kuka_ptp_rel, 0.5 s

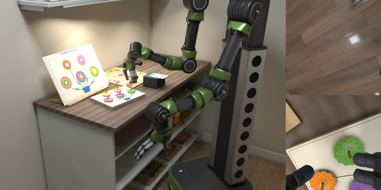R joints 6 -1 116 -40 -98 -118, 450 -333 878, 0 -2 -100, -18 98 -2, 47, tips 0 -32 129, 12 32 130, -12 32 131. L joints 16 18 73 2 -114 -15, 565 327 765, 32 -11 -94, -95 -7 -31, 126, tips 0 75 145, 12 -74 147, -12 -74 147. Torso joints 628. Base. Camera 1011 1373 1538, -33 -86 -39, -94 35 1

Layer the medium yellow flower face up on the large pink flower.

R: PTP_REL {A1 19.06, A2 7.51, A3 -7.56, A4 5.06, A5 6.40, A6 -8.47}
R: GRIP(47.2)
